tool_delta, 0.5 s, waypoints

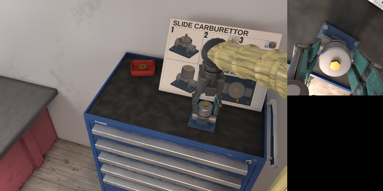R 214 680 677, 0 100 -1, 99 0 -13, 61. Base. Camera 762, -1 68 74, 100 1 0

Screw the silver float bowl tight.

R499501501500500373500 B500500500
